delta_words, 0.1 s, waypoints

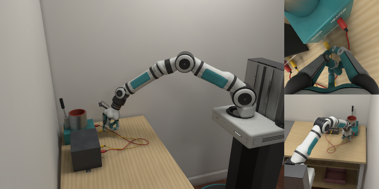R -232 724 1274, -45 89 -11, 86 46 21, 39, tips 0 28 100, 6 -4 146, 16 22 108, -16 21 108, -11 -2 148. Base. Camera 773, 0 37 93, 100 1 0

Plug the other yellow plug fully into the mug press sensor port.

R left 8 up 2 near 4 tipleft 1 close 1t500500500i487503491m500500500r500500500l512500493 B500500500
